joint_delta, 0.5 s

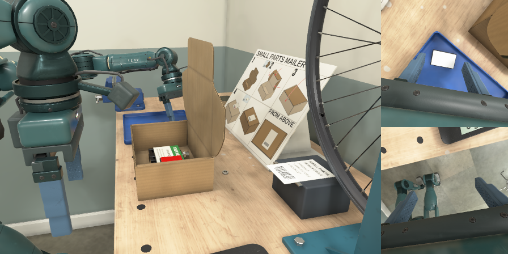R joints -10 122 23 118 -57 84 -145, 352 -328 159, 0 0 -100, 0 -100 0, 110. L joints 88 37 -80 65 -82 80 -37, 618 214 58, 17 -34 -93, -90 -45 0, 70. Torso joints 324. Base. Camera 431 -673 373, 22 91 -36, 97 -24 0

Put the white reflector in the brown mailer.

L465503492504489462496494 B500500500
